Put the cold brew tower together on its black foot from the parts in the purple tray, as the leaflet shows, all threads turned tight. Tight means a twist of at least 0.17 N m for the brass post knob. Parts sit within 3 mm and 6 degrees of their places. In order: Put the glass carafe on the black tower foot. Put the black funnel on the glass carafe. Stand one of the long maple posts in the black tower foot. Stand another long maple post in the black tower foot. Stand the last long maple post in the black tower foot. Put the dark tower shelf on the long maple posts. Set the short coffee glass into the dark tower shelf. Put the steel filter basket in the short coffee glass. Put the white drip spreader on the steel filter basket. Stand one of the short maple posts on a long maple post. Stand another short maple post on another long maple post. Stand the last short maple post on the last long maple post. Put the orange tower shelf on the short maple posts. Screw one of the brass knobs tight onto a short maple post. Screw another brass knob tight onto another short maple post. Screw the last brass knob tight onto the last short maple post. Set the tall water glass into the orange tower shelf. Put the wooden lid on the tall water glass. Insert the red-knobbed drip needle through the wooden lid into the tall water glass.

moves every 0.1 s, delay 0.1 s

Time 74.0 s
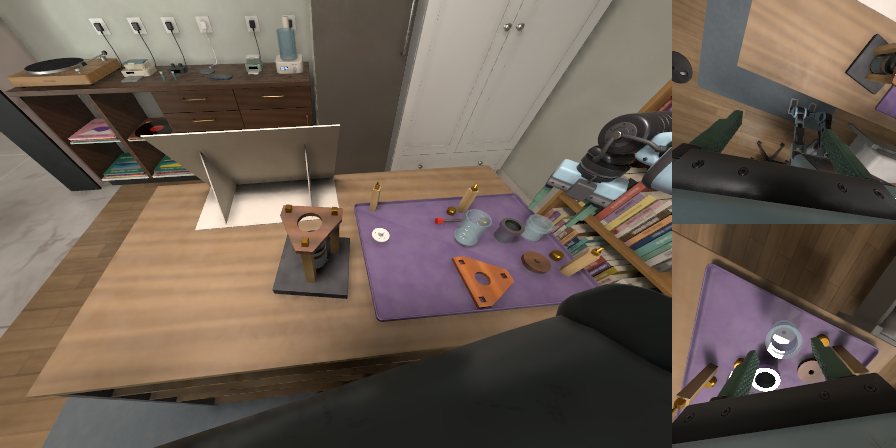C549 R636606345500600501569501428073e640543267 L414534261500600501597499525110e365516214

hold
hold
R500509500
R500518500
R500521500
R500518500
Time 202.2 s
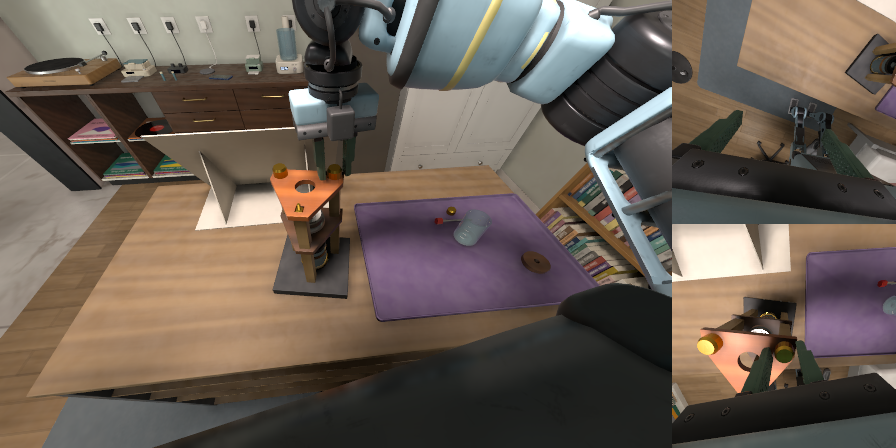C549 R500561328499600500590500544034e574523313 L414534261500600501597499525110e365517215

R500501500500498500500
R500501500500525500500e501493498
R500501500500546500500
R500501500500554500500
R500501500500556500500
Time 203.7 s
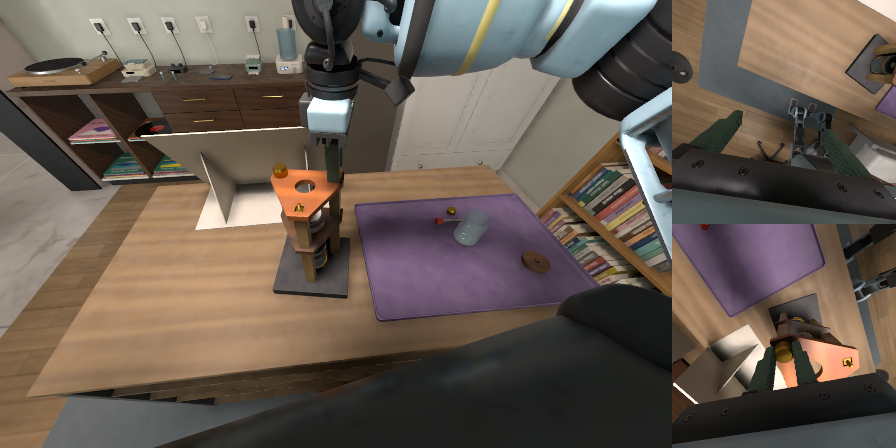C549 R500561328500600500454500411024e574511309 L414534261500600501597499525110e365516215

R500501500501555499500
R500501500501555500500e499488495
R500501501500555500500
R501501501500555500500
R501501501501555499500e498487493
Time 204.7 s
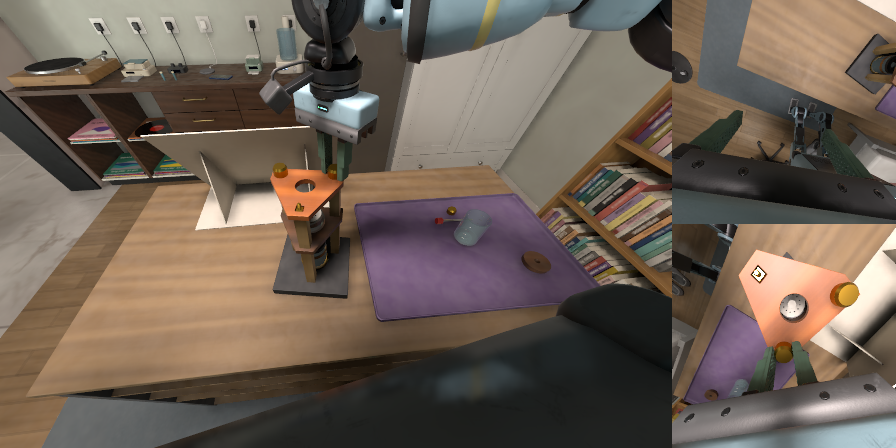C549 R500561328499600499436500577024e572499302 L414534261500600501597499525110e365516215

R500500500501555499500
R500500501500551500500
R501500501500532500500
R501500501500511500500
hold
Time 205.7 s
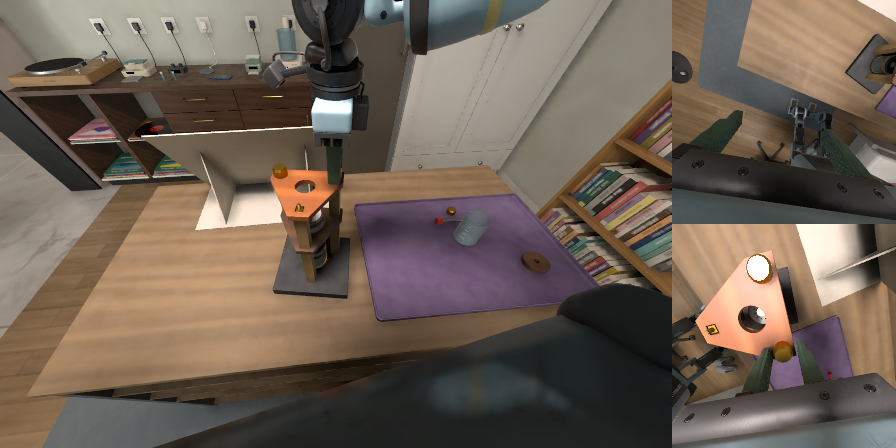C549 R500561328499600499501501600033e571496301 L414534261500600501597499525110e365517215

R499500499500447500500e505520512
R499500500500446500500
R500500500500447500500
R500500500500447500500
R500501499500445499500
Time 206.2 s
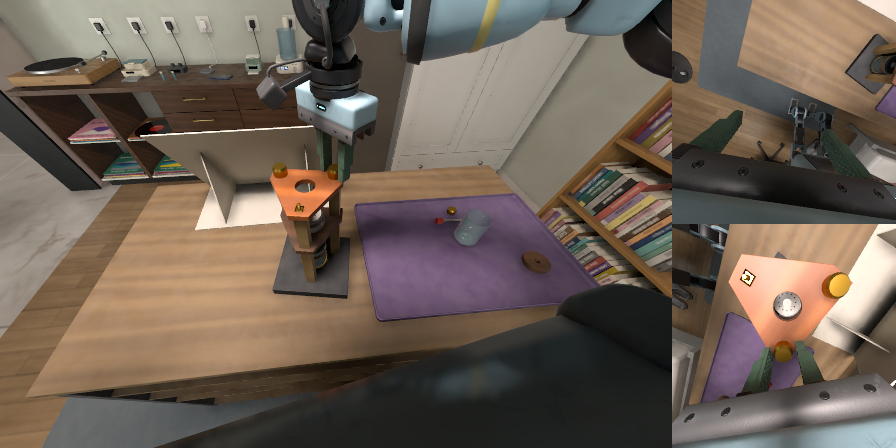C549 R500561328500600499417500556033e573504306 L414533261500600501597499525110e365516215

R500500500500446500500
R500500500499446500500
R500501500499446500500e500509504
R500501500500446500500
R500500500500446500500
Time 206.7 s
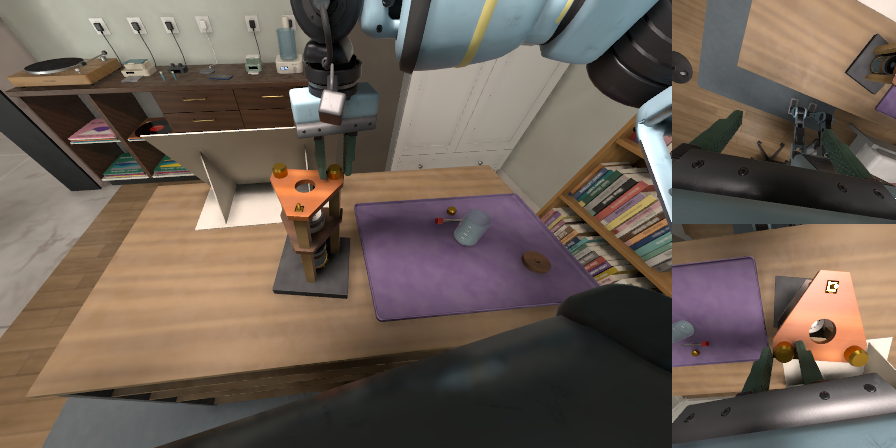C549 R500561328501600499409500458033e574510308 L414533261500600501597499525110e365516215

R500500499499447500500e500504502
R500500500500448500500
R499500500500448500500
R500501500499447500500e500508503
R500500500499446500500
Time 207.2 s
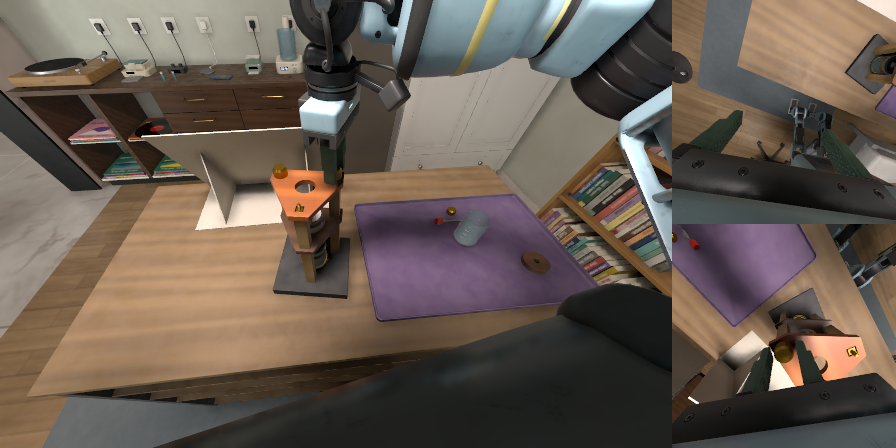C549 R500561328501600500496500400033e574514310 L414534261500600501597499525110e365517215

R500500500499446500500
R500500500500446500500
R500500500500446501500e502507502
R500500500499446500500
R500500500499446500500
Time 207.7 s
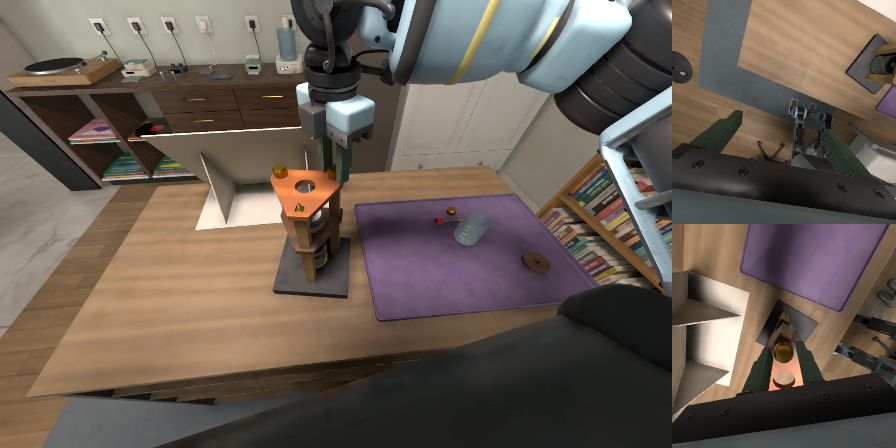C549 R500561328500600501577500436033e574519311 L414534261500600501597499525110e365516215

R499501500499447500500
R500500500500446500500e500504501
R500500500500445500500
R500500500500446500500
R500500500499446500500
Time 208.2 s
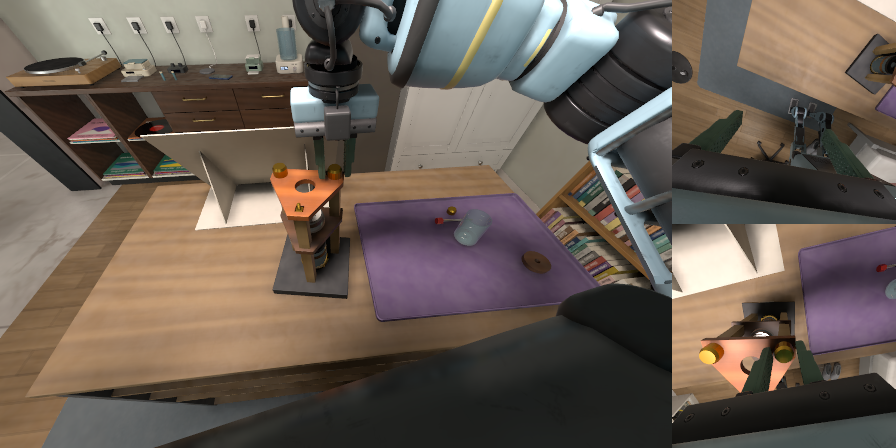C549 R500561328500600500595500532033e574523313 L414533261500600501597499525110e365516215

R500500500499449500483
R499500500500469500500
R500500499500495500500
R500500499500522500500e500495499
R500501500500543500500
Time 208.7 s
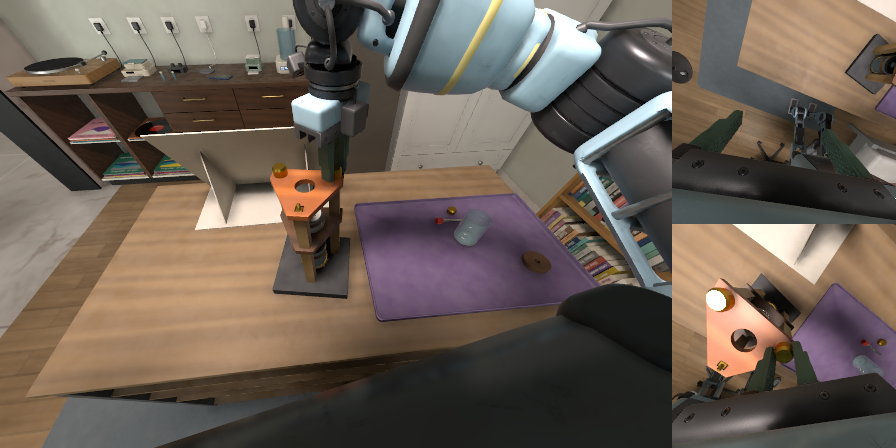C549 R500561328499600500567501574024e573524313 L414533261500600501597499525110e365516215

R500501500501552500500
R500501500501553500500e501492498
R500501500500554500500
R500501501500553500500
R500501501500553500500e500493498
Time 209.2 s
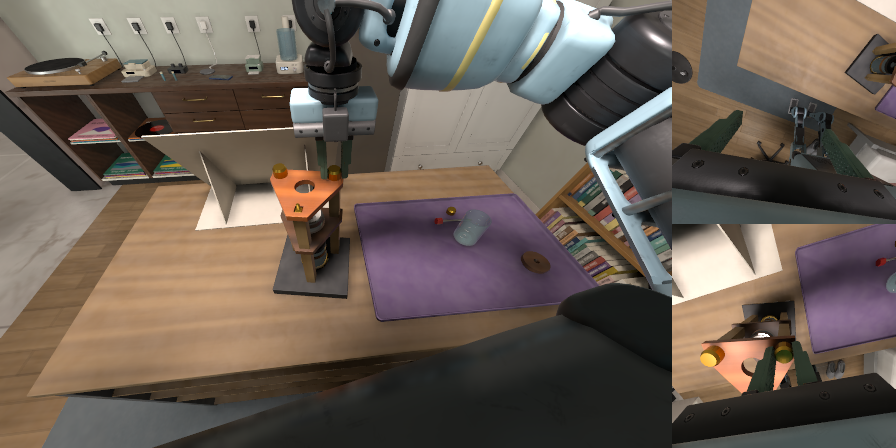C549 R499561328500600500599500487024e574521312 L414534261500600501597499525110e364517215

R500501500500553500500
R500501500501554499500
R500501500501554499500e500491497
R501501500500554500500
R501501500500553500500e500491497
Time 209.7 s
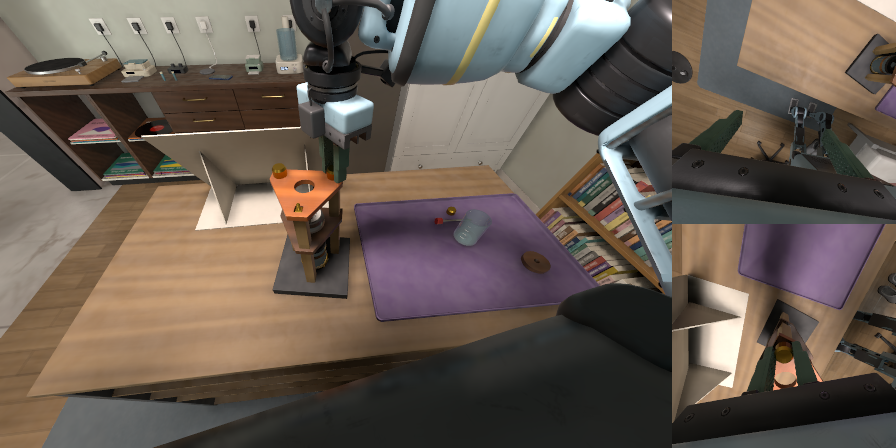C549 R499561328500600500542500409024e574517311 L414534261500600501597499525110e365517215

R500501500500553500500
R500501500500553499500
R500501500500554499500e499490496
R500501500500554500500
R500501500501553500500
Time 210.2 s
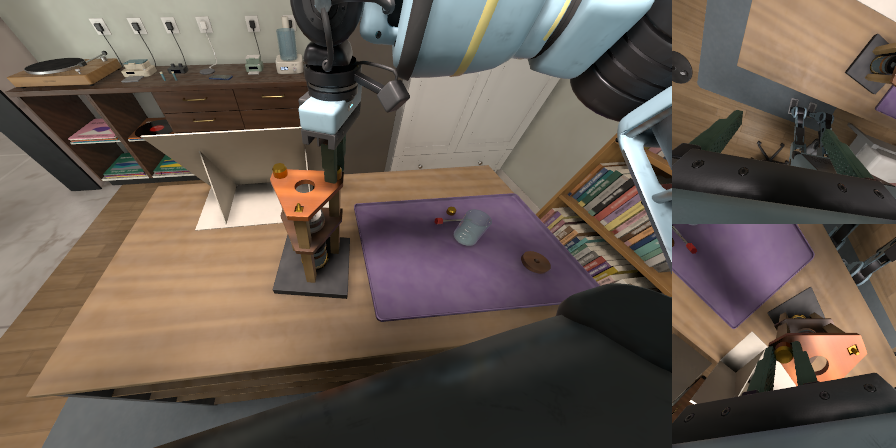C549 R500561328500600500446500416024e574511309 L414534261500600501597499525110e365516215

R500500500501553499500e498488495
R500500501500554499500
R500500501500554500500
R501500501501553500500
R501500500501553499500e498486493
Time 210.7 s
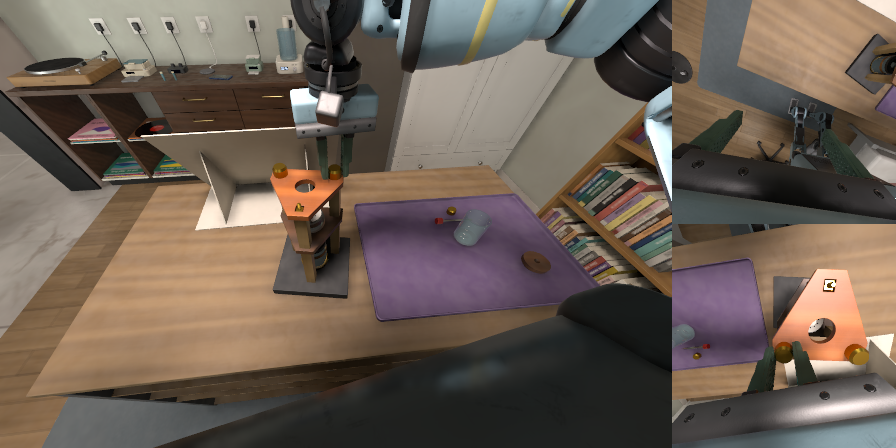C549 R499561328500600499400500501024e574506306 L414534261500600501597499525110e365516215

R500500500500554499500
R500500501500554499500
R501500501501554500500
R501500500501554500500
R501500500500553500500e495485491
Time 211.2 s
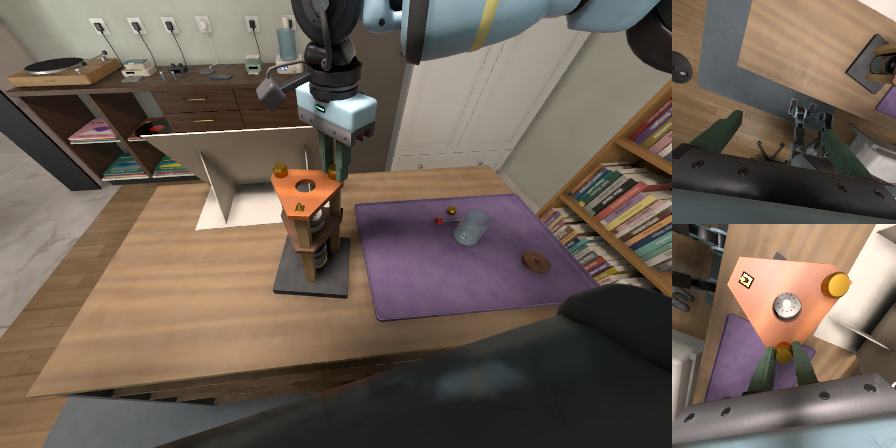C549 R500561328499600499457500590024e573500303 L414534261500600501597499525110e365516215

R500500501500551500500
R500500501500533499500
R500500500500512500500
hold
hold
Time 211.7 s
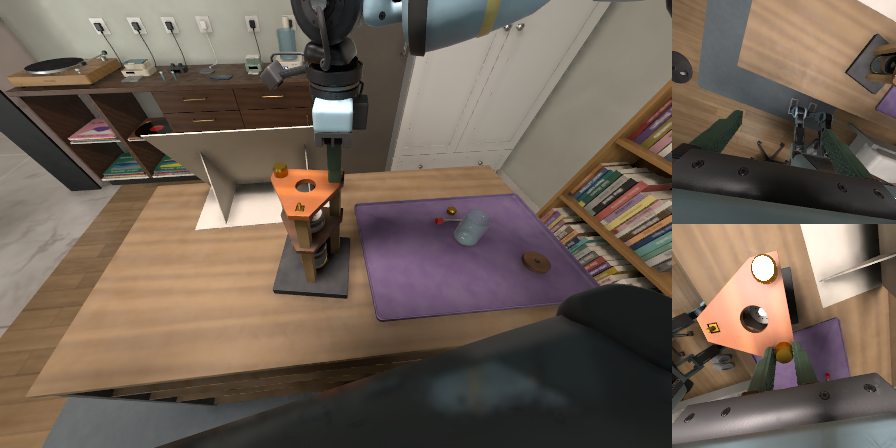C549 R500561328499600499505501600024e571495300 L414534261500600501597499525110e365516215

R500499501500497500510
R500499501500491500509
R500499500500474500500
R500500499500456500500
R500500499500447500500
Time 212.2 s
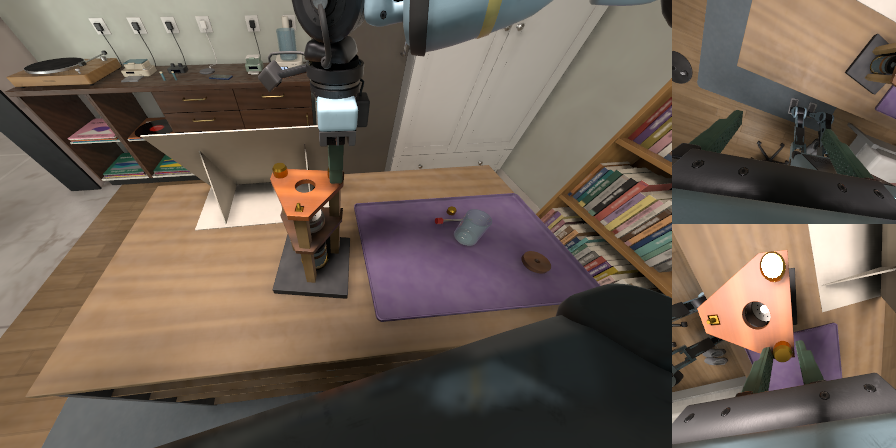C549 R500561328500600499477501597033e572498302 L414533261500600501597499525110e365516215

R500500500500446500500
R500500500500446500500
R500501500500446500500e500510506
R500501500500446500500
R500500500500446500500
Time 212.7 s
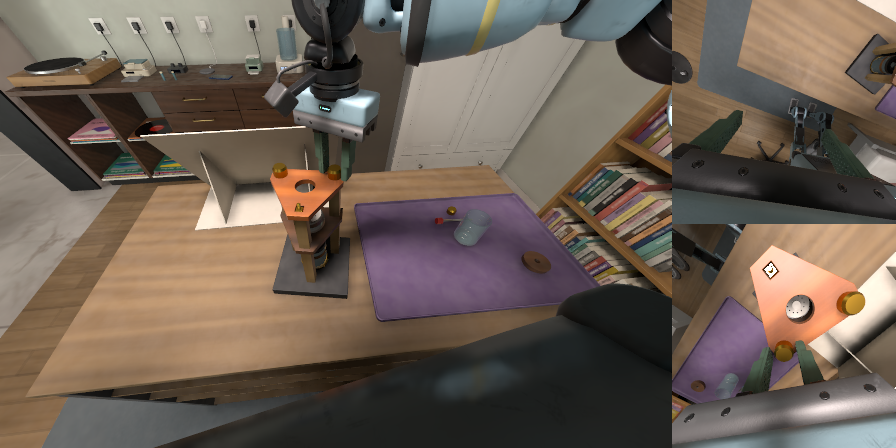C549 R500561328500600499402500522033e573505306 L414534261500600501597499525110e365516215

R500500500500446500500
R500500499499446500500e501509504
R500500499499447500500
R499500500500446500500
R499500500500445500500
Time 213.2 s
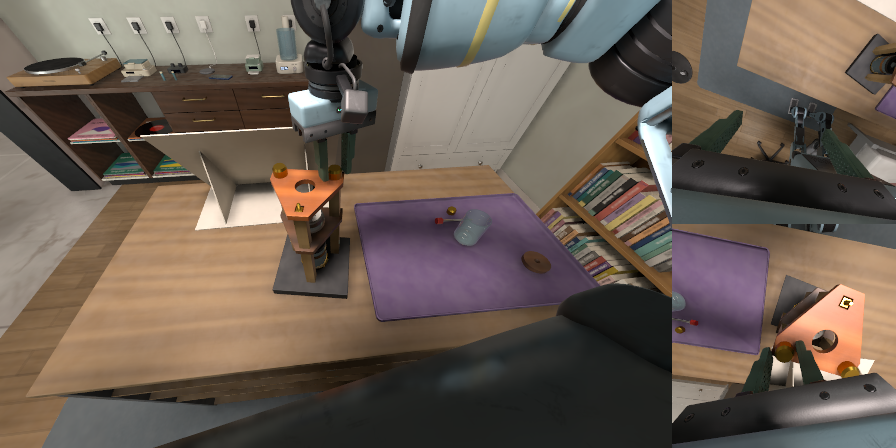C549 R500561328501600499423500436033e574511309 L414534261500600501597499525110e365516215

R500501500500446500500e500507503
R500500500500446500500
R500500500499445500500
R500500500499446500500
R500501500500446500500
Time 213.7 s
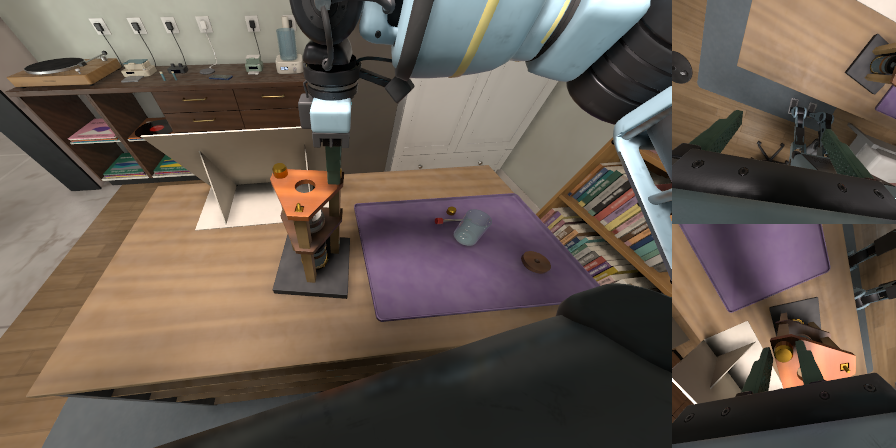C549 R500561328501600500515500401033e574516311 L414534261500600501597499525110e365516215

R500500500500446500500e500506502
R500500500499446500500
R500499500499446500500
R500501500500446500500
R500500500500446500500e500504501
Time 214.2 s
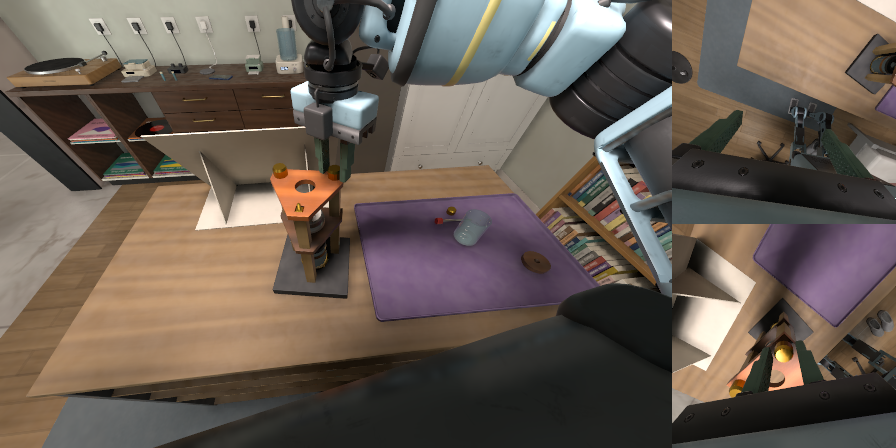C549 R500561328500600500592500460033e574521312 L414534261500600501597499525110e365516215

R500500500499446500500
R499500500499446500500
R499501500500446500500
R500500500500446500500
R500500500500450500483
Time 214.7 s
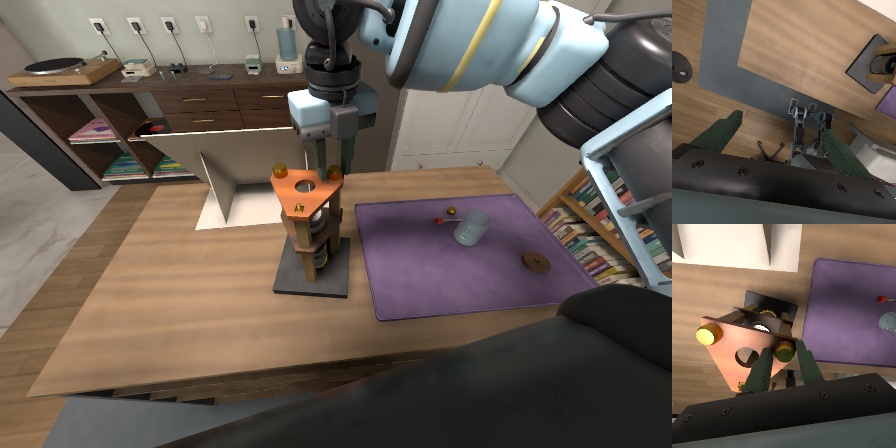C549 R500561328500600500576500565033e573524313 L414534261500600501597499525110e365516215

R500500500500471500500
R500500500500498500500e501496499
R500500500500524500500
R500500500500544500500
R500501500500553500500
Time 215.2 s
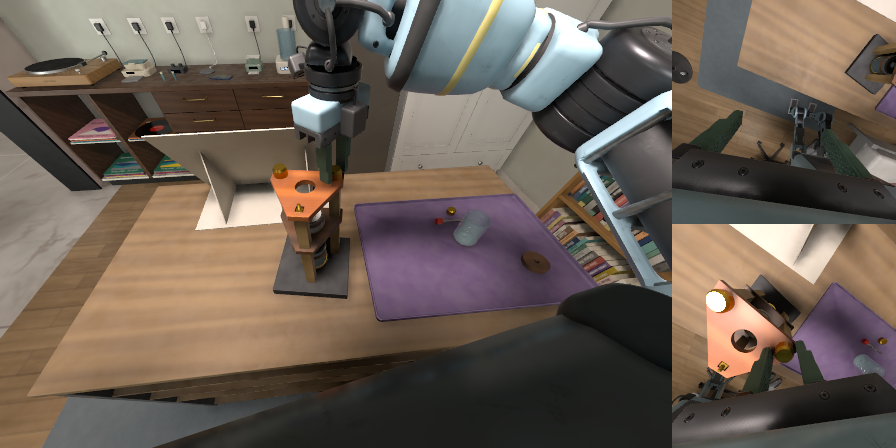C549 R499561328500600500575500566028e573524313 L414534261500600501597499525110e364517215

R500500500500554500500
R500500500500553500500e502490497
R500500500500554500500
R500500500501554500500
R500500500501554499500
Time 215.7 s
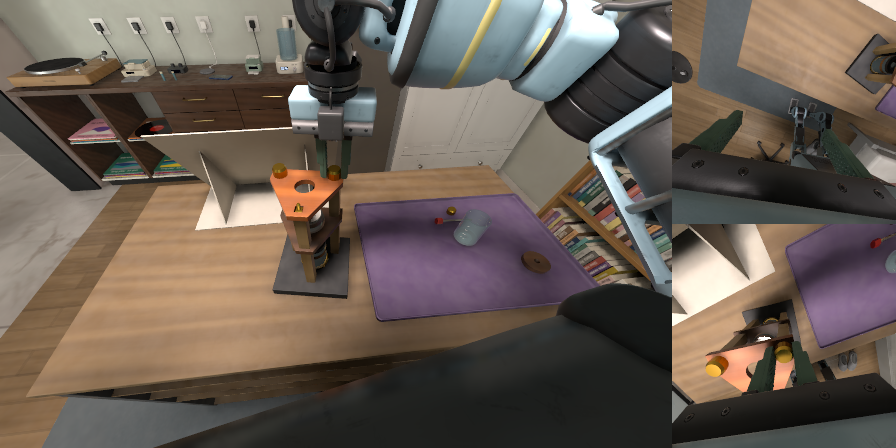C549 R500561328500600500596500470024e574520312 L414534261500600501597499525110e364516215

R500500500500554500500
R500500500500554500500e501491497
R500500500500554500500
R500500500501553500500
R500500500501554499500e501490496
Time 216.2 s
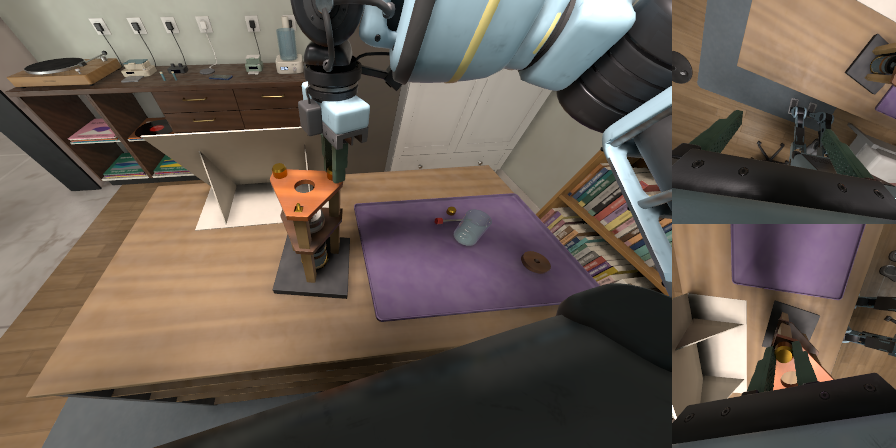C549 R500561328500600500525500403024e574516311 L414534261500600501597499525110e364516215

R500500500500554499500
R500500500500554500500
R500500500501554500500
R500500500501554500500e500488495
R500500500500554500500
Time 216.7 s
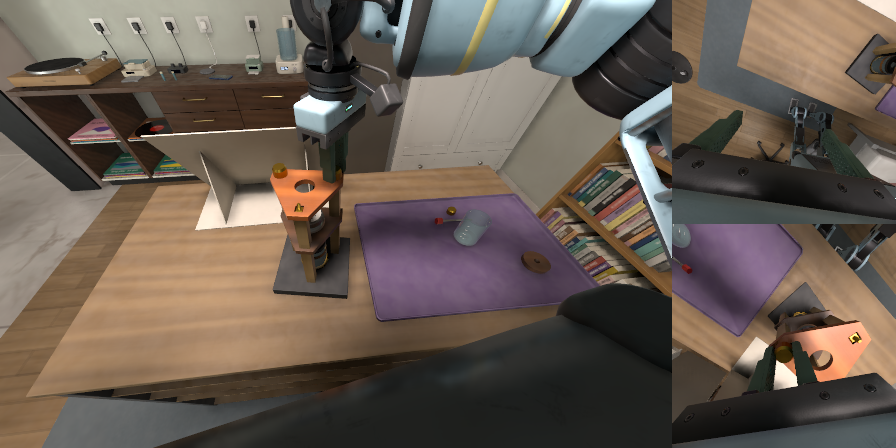C549 R499561328501600500431500427024e574511309 L414534261500600501597499525110e364516215

R500500501500554500500
R500500501500554500500
R501500500501554500500e499487494
R501500500501554499500
R500500501500554499500
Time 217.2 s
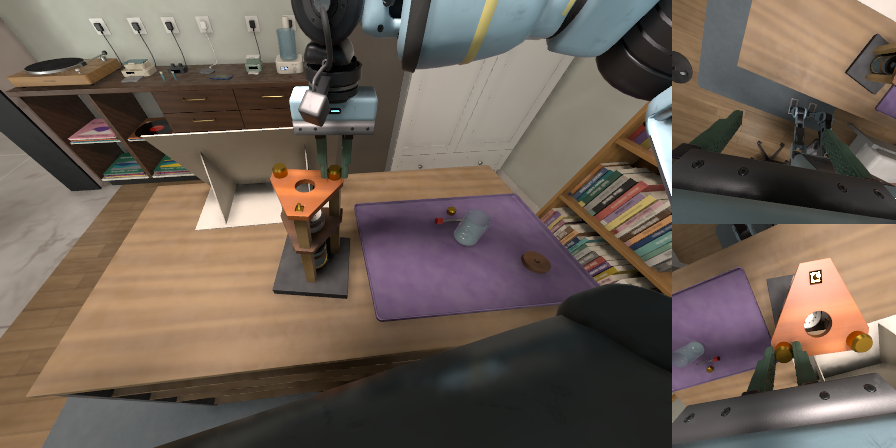C549 R499561328500600499405500530024e573505306 L414534261500600501597499525110e365516215

R500500501500554500500
R501500500501553500500e498486492
R501500500501554499500
R501500501500554499500
R501500501500550500500
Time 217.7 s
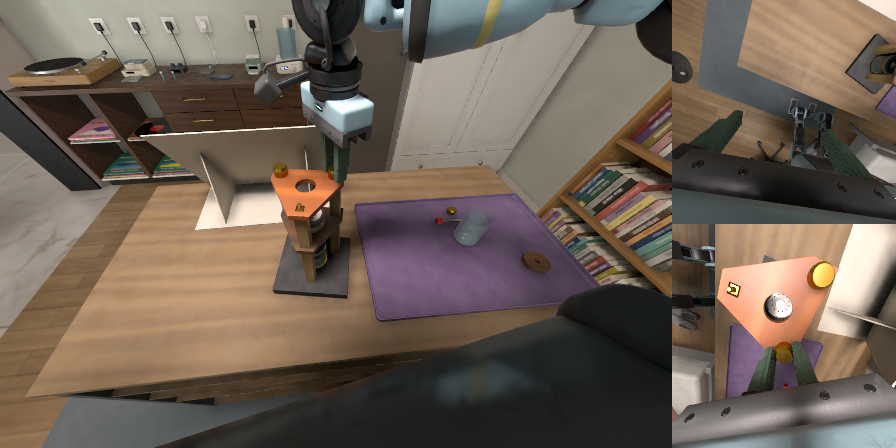C549 R499561328500600499466501594024e572498302 L414533261500600501597499525110e365516215

R501500501500532500500
hold
R500500500501502500500
hold
hold
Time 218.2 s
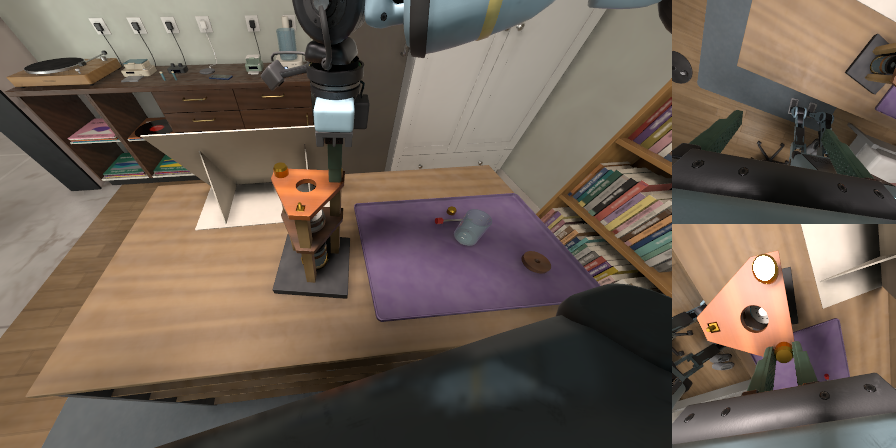C549 R500561328499600500504500600024e572496301 L414533261500600501597499525110e365516215

R500499501500497500510
R500499501500491500509
R500499500500473500500
R500500499500456499500
R500500500500448500500e502510506
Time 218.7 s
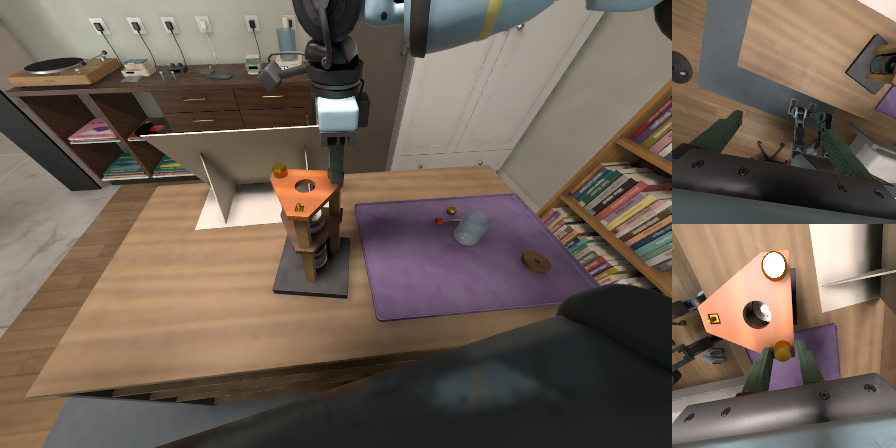C549 R500561328500600499466500594033e572499303 L414533261500600501597499525110e365516215

R500500500499447500500
R500500499499446500500
R499500500500445500500
R500500500500445500500
R500500500500446500500e501509505
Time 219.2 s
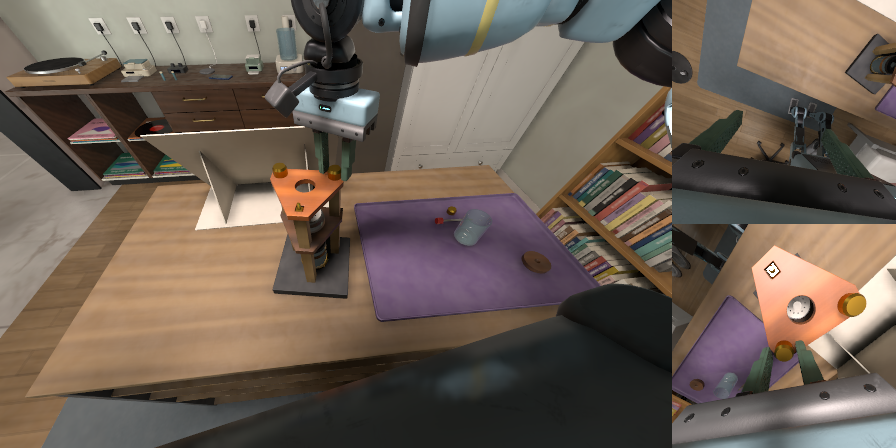C549 R499561328500600499405501530033e573506306 L414533261500600501597499525110e365516215

R500501500500446500500
R500501500499446500500
R500501499499446500500
R500500500500446500500e501508503
R500500500500446500500
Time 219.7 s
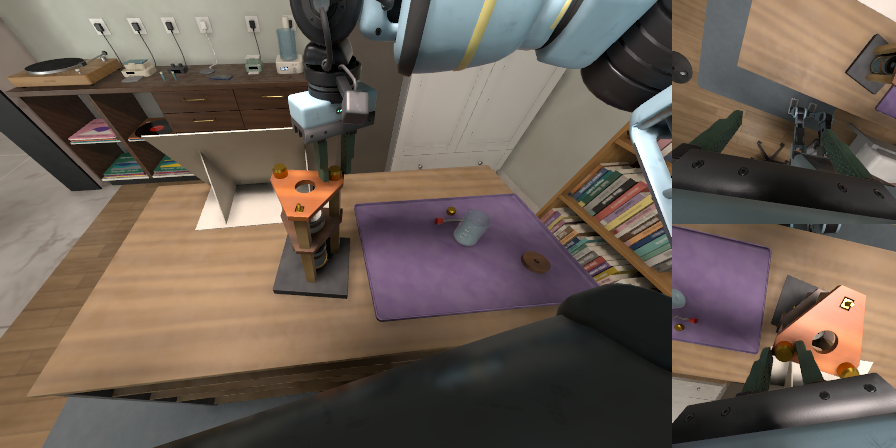C549 R500561328501600500424500435033e574512309 L414534261500600501597499525110e364517215

R499499500499446500500
R499500500499446500500
R500500500500446500500e501506502
R500500499499446500500
R500500499499445500500
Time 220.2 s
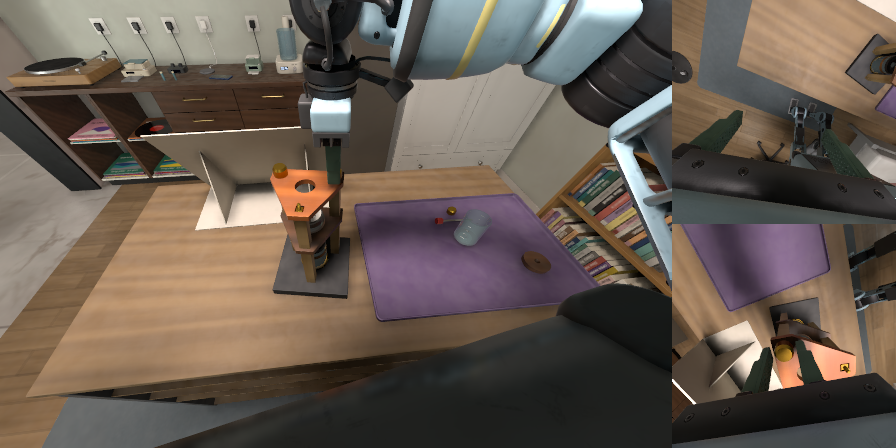C549 R500561328501600501516500401033e574516310 L414534261500600501597499525110e365516215

R500501500499446500500
R500500500500447500500e500506502
R500500500500446501500
R500500500499445500500
R500501501499446500500
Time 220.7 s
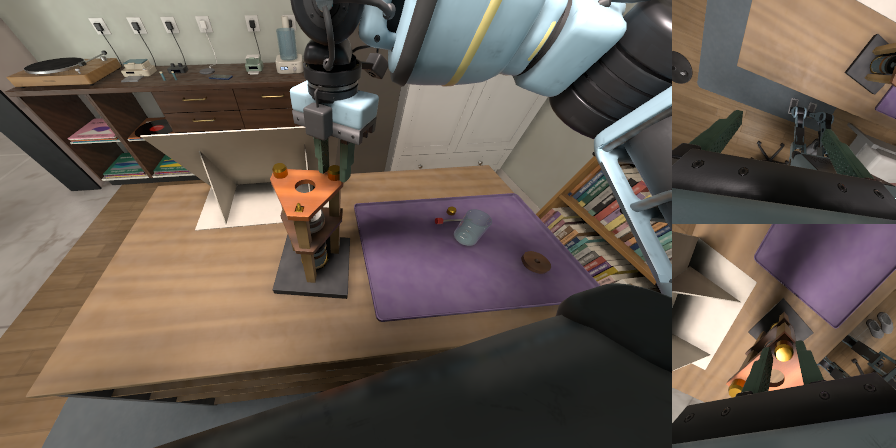C549 R500561328500600501593500462033e574521312 L414534261500600501597499525110e365516215

R499500500499446500500e500504501
R500500500500446500500
R500500500500446500500
R500501500499446500500
R499499500500450500483
